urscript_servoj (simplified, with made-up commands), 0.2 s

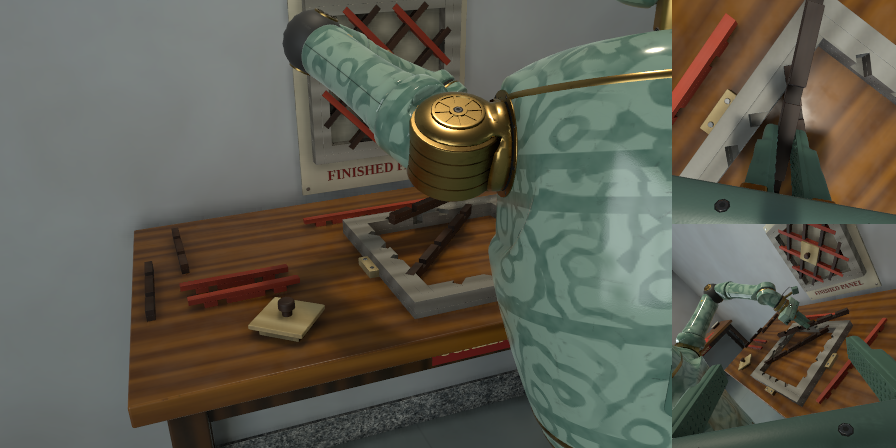R joints 20 51 49 118 -81 110 -43, 382 -350 329, 34 93 -15, 84 -37 -39, 110. L joints 133 36 -128 108 -101 58 2, 567 155 82, 24 -16 -96, -75 -65 -8, 13. Torso joints 182. Base. Camera -542 371 484, 92 2 -38, 0 -100 -5
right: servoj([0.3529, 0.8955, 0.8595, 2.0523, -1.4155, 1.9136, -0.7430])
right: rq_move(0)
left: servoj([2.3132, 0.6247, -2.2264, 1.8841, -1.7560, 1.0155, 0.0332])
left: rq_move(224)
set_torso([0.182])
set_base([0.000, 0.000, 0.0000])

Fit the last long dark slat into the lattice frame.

right: servoj([0.3550, 0.8975, 0.8603, 2.0521, -1.4146, 1.9133, -0.7407])
left: servoj([2.3251, 0.6665, -2.1962, 2.0863, -1.8945, 1.0647, 0.3693])
left: rq_move(254)
set_torso([0.181])
set_base([0.000, 0.000, 0.0002])
